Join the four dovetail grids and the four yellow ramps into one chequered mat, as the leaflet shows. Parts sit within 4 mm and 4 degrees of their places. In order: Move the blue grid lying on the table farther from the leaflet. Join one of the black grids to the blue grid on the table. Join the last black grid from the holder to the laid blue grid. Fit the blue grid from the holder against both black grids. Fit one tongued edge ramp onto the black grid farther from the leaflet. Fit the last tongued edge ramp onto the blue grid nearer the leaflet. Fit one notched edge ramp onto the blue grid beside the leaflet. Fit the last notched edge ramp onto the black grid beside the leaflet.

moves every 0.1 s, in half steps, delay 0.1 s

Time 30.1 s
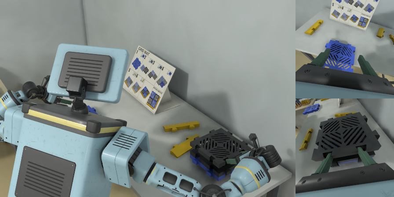C531 R588767563456559568584500554078e548750486 L382749672565557550561500421088e290750602

R464434533
R453424544e507488506
R444424552
R437428557
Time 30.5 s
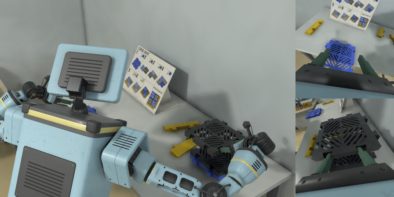C531 R581754570456559568584500554078e549747485 L382750672565557550561500421088e290750603

R432430561
R429434567
R427442570e515482535
R426448571e515496550
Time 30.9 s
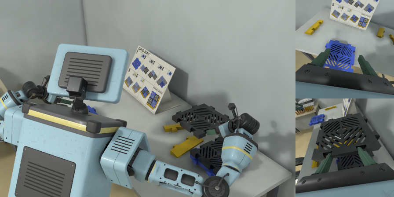C531 R566739583456559568584500554078e552741488 L382749671565557550561500421088e290750603

R423454574e514506564
R423460574
R422464577
R420470577503498501500 L500500500
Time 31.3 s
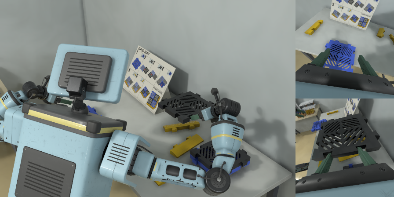C531 R550730598456559568584500554078e555741501 L382750672565558550561500421088e290750603

R416476579
R416482579
R418488578503500503500
R417496576
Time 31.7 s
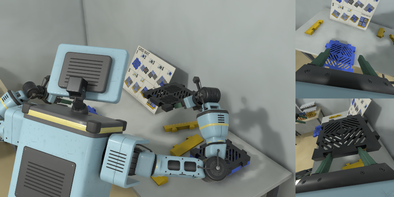C531 R532725615456559567584500555078e555743520 L382750672565558550561500421088e290750603

R417502576
R418510578503498501500
R418516578
R417522576
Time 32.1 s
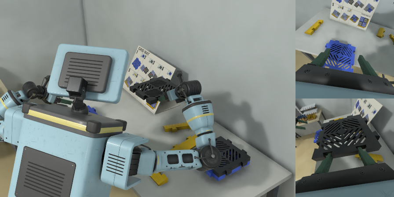C531 R514725632456559568584500555078e551744537 L382750672565558550561500421088e290750603

R421526575
R423532574
R423538574
R425546573
